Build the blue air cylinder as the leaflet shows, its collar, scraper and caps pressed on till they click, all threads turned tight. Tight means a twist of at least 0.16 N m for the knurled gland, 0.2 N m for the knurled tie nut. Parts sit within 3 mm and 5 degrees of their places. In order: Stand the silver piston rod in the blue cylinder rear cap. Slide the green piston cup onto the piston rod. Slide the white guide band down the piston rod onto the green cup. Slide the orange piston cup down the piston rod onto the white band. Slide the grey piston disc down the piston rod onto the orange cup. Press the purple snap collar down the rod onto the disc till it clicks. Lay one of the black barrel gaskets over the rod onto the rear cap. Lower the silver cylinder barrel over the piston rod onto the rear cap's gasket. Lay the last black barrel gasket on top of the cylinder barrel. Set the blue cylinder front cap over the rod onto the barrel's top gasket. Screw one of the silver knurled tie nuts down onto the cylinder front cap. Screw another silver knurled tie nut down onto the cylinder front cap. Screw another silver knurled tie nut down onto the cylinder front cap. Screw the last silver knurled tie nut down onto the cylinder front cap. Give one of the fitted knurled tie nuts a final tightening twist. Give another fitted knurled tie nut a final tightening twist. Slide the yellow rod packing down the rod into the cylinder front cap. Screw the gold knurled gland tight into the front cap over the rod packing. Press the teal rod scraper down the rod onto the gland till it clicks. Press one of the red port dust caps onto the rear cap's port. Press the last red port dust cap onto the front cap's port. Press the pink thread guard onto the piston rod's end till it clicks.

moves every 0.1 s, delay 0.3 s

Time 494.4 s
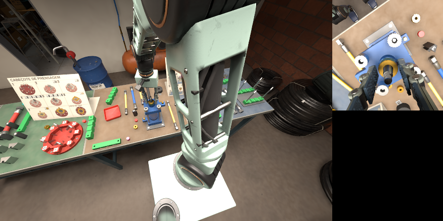C554 R479619354500600500402500483041e508501287

R500500500500440500500
R500500499500442500500
R500500499500440500500
R500500500499442500500
R500500500499441500500
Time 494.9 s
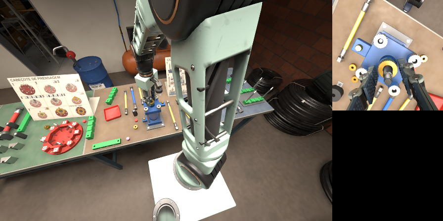C554 R479619354500600500471500404041e511500288

R500500500500450500484
R501500500500489500500
R501500500500534500500
R501500499500555500500
R501500500500561500500e493501496
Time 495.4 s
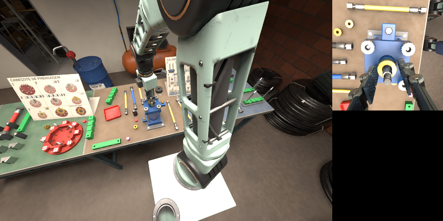C554 R479619354500600500562500422036e512500289

R501500500500560500500
R501500500500557499500
R501500500500543500500
R501500499500528500500
R501500499500521500500
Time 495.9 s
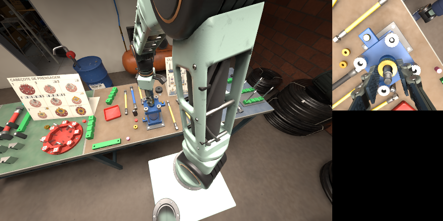C554 R479619354500600500467500406035e510500288

R501500499500520499500
R501500500500520499500
R501500500500522500500
R501500500500535500500
R501500500500551499500
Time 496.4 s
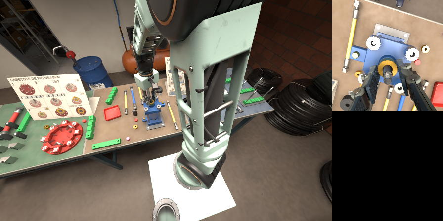C554 R479619354500600500425500434035e509500287

R501500500500557500500
R501500500500559500500
R501500500500559499500
R501500500500559500500
R501500500500560500500e491501496
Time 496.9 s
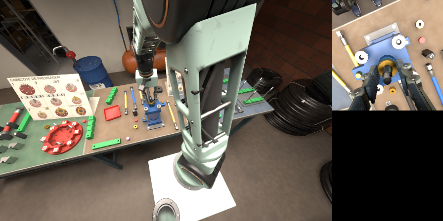C554 R479619354500600500400499510035e507501286

R501500499500560500500
R501499500500559499500
R501499500500559500500
R501499500500560500500
R501499500500560500500
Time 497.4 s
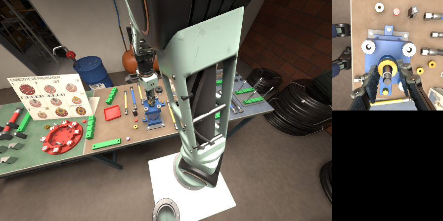C554 R479620354499600500464499593035e504501285

R501499500500560500500
R501499500500555500500e487503495
R500500500500485500500
hold
hold
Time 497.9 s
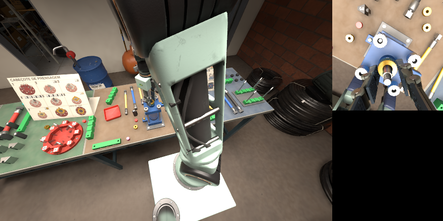C554 R479620354499600500566500575035e499502282

hold
hold
R499500501500514500500
R499500501500528500500
R499500500501532500500
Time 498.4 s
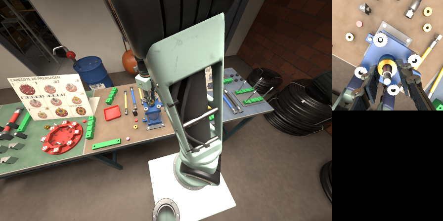C554 R479620354500600500548500588035e500502283

R499500501501529500500
R499500501500524500500
R500500500500519500500
R501500500500514500500
R501500500500510500500
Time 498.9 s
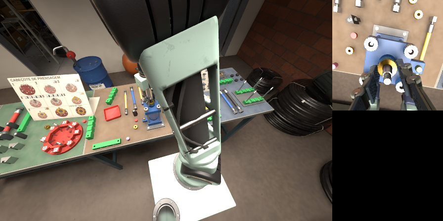C554 R479620354499600500581500559035e498503282

R500500500500506500500
hold
hold
R500500500500501500510
R500500500500501500506
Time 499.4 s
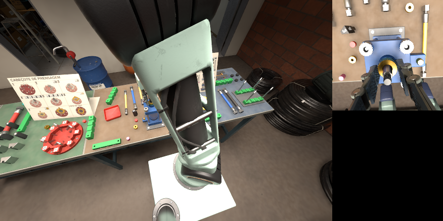C554 R479620354499600500590501544035e497503281

hold
R500500500
hold
hold
R500489500
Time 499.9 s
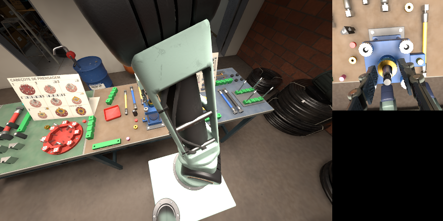C554 R479620354499600500590501543041e497503281

R500477500
R499465501
R498461506501499500532
R493475523504497501500
R487492541506495503500
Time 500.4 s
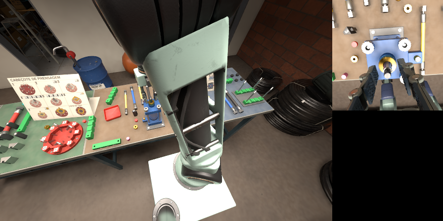C554 R479611354499600501590501543041e502501279

R483505550507493504500
R483509551507493504500
R485510551508493505500
R484510552508493505500
R485509548508494505500
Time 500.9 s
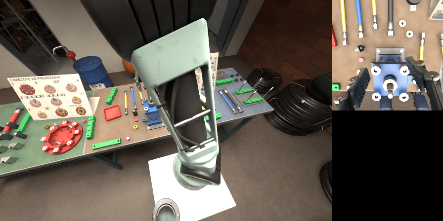C554 R473606374494599510586500551073e494505286

R486508542507494505500
R489507535506495504500
R491506528505496504500
R494504519504498503500
R497502512503499502500
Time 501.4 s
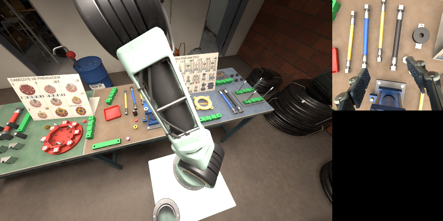C554 R465610397484597520579500561073e487513301

R498501506
hold
hold
hold
hold
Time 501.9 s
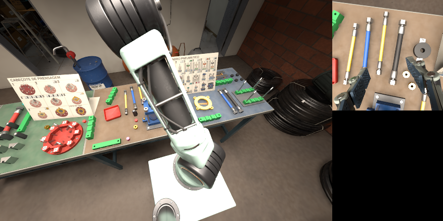C554 R463611403481595523578500563073e487515305

B500501500
B500503500
B500505500
B500507500
B500508500
B500509500
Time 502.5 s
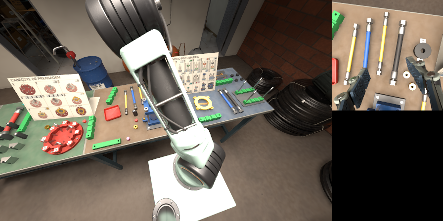C554 R463611403481595524578500563073e486515305

B500510500
B500512500
B500514500
B500516500
B500517500
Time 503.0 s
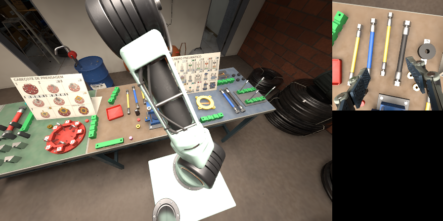C554 R463611403481595524578500563073e486515305

B500518500
B500520500
B500521501
B500522501
B500523500
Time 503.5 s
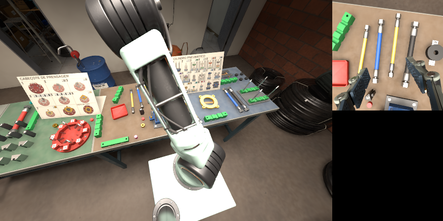C554 R463611403481595524578500563073e486515305

B500525500
B500526500
B500527500
B500529500
B500530500
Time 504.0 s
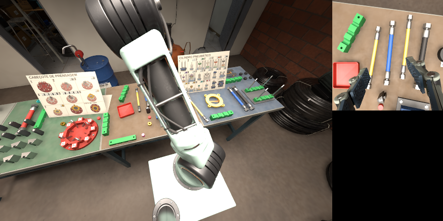C554 R463611403481595524578500563073e486515305

B500531500
B499531500
B499532501
B500534501
B500534500
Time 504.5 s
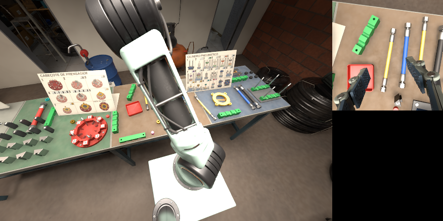C554 R463611403481595524578500563073e485515305

B500536500
B500537500
B500537500
B500537500
B500538500
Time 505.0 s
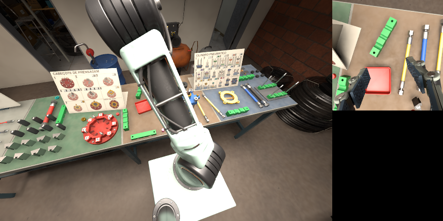C554 R463611403481595524578500563073e485515305

B500539500
B500540501
B500540501
B500540500
B500541500
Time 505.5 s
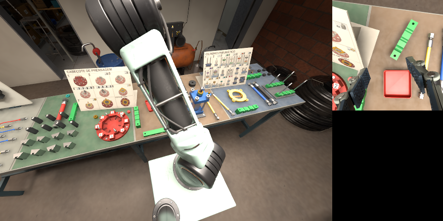C554 R463611403481595524578500563073e485515305

B500542500
B500541500
B500541500
B499541501
B499542501
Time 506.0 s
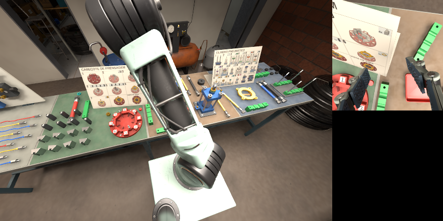C554 R463611403481595524578500563073e485515305

B500542500
B500541500
B500540500
B500540500
B500541500
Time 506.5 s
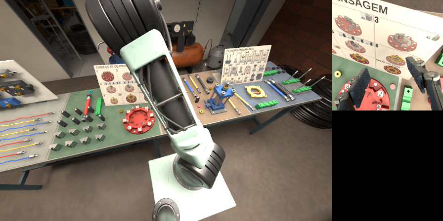C554 R463611403481595524578500563073e485515305

B500540501
B500541501
B500540500
B500538500
B500539500
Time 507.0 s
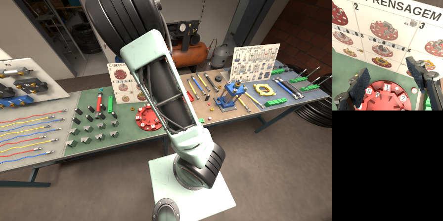C554 R463611403481595524578500563073e485515304

B500538500
B500538500
B500537501
B500536501
B499535500
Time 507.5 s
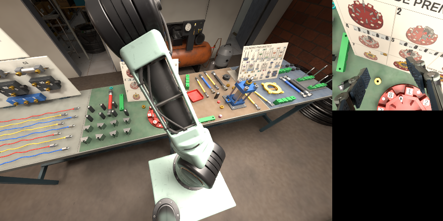C554 R463611403481595524578500563073e485515305

B499535500
B500533500
B500532500
B500531500
B500530500
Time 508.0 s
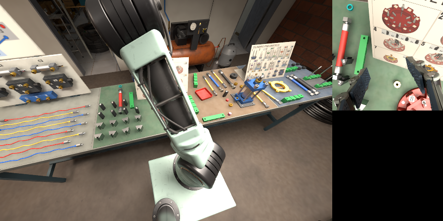C554 R463611403481595524578500563073e485515305

B500528500
B500527501
B500527501
B500526500
B500525500
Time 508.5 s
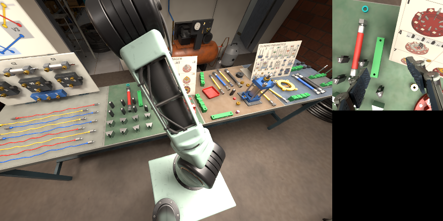C554 R463611403481595524578500563073e485515305

B500523500
B500521500
B500520500
B500519500
B500517500
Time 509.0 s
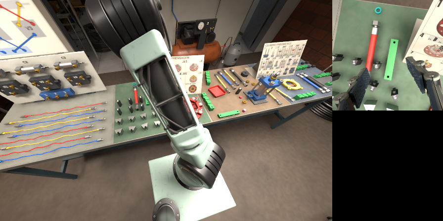C554 R463611403481595524578500563073e486515305

B500516500
B500515500
B500513500
B500511500
B500510500
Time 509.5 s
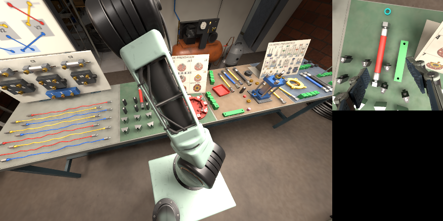C554 R463611403481595524578500563073e486515305

B500508500
B500507500
B500506500
B500504500
hold
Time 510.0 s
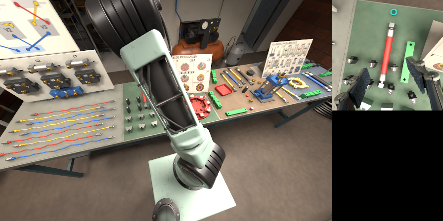C554 R463611403481595524578500563073e487515305

hold
hold
hold
R497506508
R494513517501499501500
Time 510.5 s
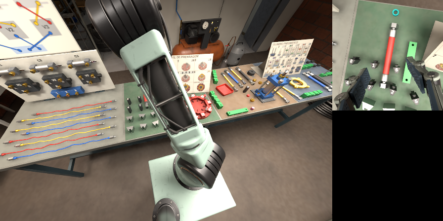C554 R463611403481595524578500563073e487515305

R491522527502498501500
R489526532502498502500
R487530537502498502500
R486532540503498502500
R486531539503498502500
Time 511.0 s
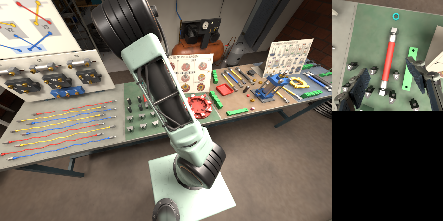C554 R460618412480595525577500564073e484523315

R486531540503498503500
R486531540503498503500
R485531540503498503500
R486528537503498502500
R488525533503499502500
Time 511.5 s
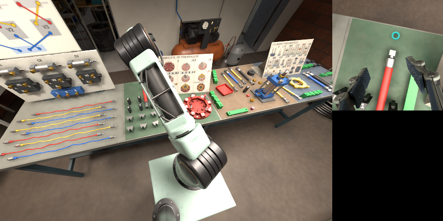C554 R452634433476593527574500567073e482545334

R491521528503499503500
R493517522
R495510515502499501500
R496506510
R498503505501500501500
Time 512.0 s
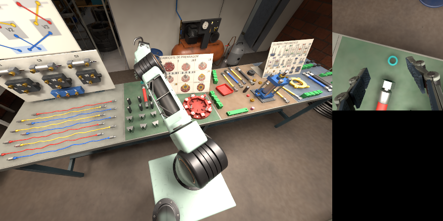C554 R446648450472591529572500569073e487570347

hold
hold
hold
R499509500501506500466
R498517500501512500500
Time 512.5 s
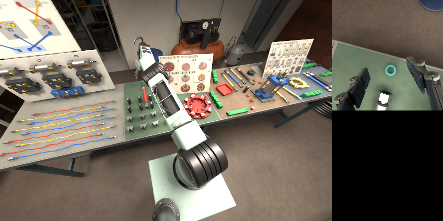C554 R445651453471591530572500570073e489575349

R498522499500510500500
R499524500500505500500
R501524501
R500522500
R500517500
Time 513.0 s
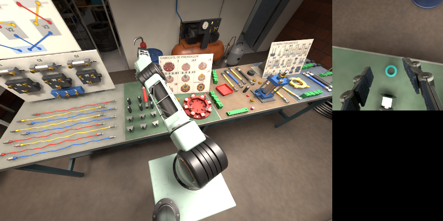C554 R444658453474591534580500560048e486577347

R500511500
R500506499
hold
hold
hold
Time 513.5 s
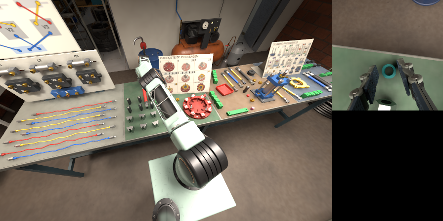C554 R444667453475590534580500560039e486582348

R500500500500500500477
hold
hold
hold
hold
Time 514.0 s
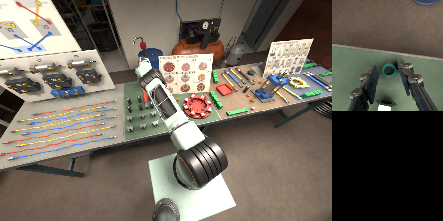C554 R444667453475590534580500560031e486582348

hold
hold
hold
R500489500
R501477500
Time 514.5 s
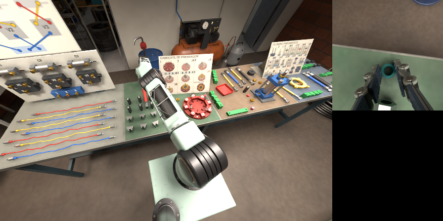C554 R444667453475590534580500560027e486582348

R502463498
R506457495500500499500
R515457485500501499500
R526463475e493439476
R532467469499502500500
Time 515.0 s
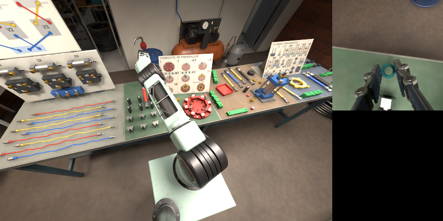C554 R446654452475590535580500560027e484570345

R534471468499502499500
R534473467499502499500
R535472467499502499500
R535472468
R534473470499502499500
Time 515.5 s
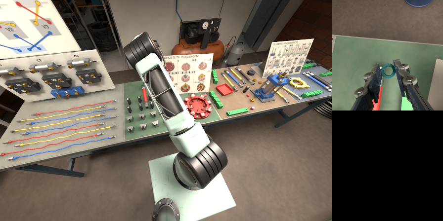C554 R462636437476590536582499557027e485539331

R538474471
R542476473499502500500
R547480478499503500500
R549484483498503499500
R551489488499503499500
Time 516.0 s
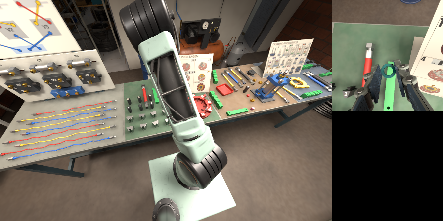C554 R482621421477590537584499554027e495518317

R553493492499503500500
R555497496499503500500
R556499499499503500500
R555500500500504500500
R554500500500504499500
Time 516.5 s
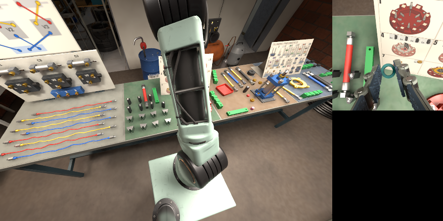C554 R510616414479590537587500549027e507511313

R554500499500503499500
R554500500500503499500
R555500500500504500500
R554500500500504500500e518507513
R554500499500503500500e518509514
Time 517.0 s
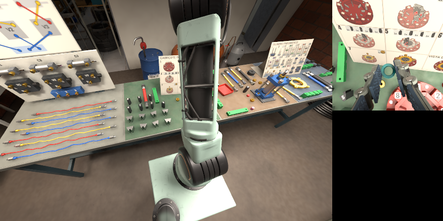C554 R539616414482591538590500544027e518512318

R554500500500503500500
R550500500501503500500
R546500500501503499500
R537500499500503499500
R529500499
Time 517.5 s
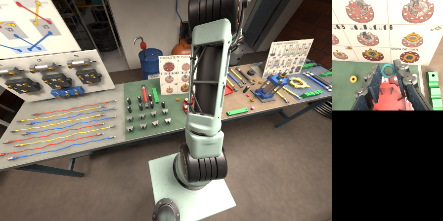C554 R568616414483591539592500538027e529517325

R520501500500501500500
R512500501
R506500500
hold
hold
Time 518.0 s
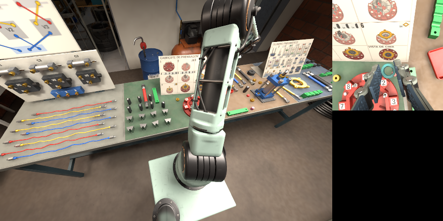C554 R583616414485591540593500536027e536521328

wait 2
B500498500
B500494500
B500489500
B500484500
B500480500
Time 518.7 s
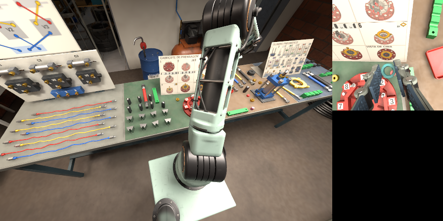C554 R583616414485591540593499536027e537521329

B500477500
B500474500
B500471500
B501467500
B501465500
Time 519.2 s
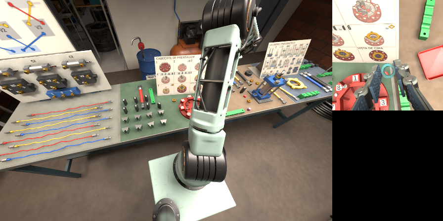C554 R583616414485591540593500536027e537521329

B500464500
B500464500
B500463500
B500462499
B500462499
